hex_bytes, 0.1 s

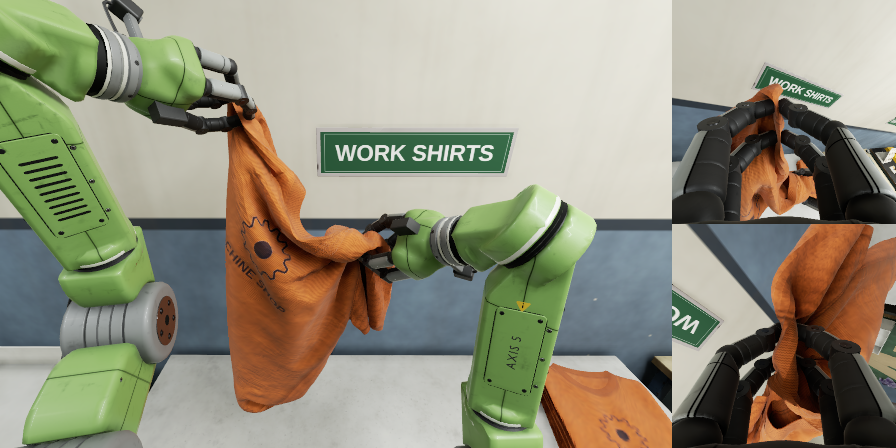R 60 259 441, -51 48 71, -39 61 -69, 0, tips 19 -4 147, 18 11 147, -18 8 148, -18 -6 148. L -131 36 453, 46 25 85, 81 -50 -29, 0, tips 19 -1 146, 18 -16 145, -18 -13 145, -18 2 147. Base. Head 0 26. Camera 857, 0 44 90, 100 0 0

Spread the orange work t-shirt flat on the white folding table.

7EE76979A844829736FFF8008008008008008008008008008008008007F27AE7F481C80F749FFF800800800800800800800800800800800800800800800800800
